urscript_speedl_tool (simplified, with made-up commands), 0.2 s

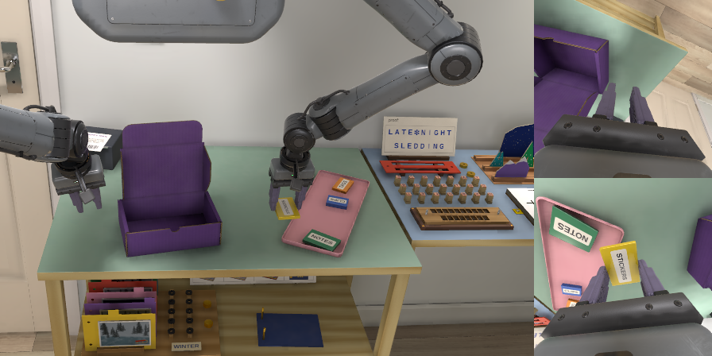R 110 783 1238, -5 99 17, -97 -1 -23, 53. L -321 729 1098, 6 92 38, -95 16 -26, 28. Base. Camera 870, 4 50 86, 100 -8 0

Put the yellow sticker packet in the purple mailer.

right: speedl(in_tool([0.036, 0.217, -0.055, -0.03, 0.01, -0.19]), a=5)
right: rq_move(115)
left: speedl(in_tool([0.000, 0.000, 0.000, 0.00, 0.00, 0.00]), a=5)
left: rq_move(180)
set_base([0.000, 0.000, 0.00])
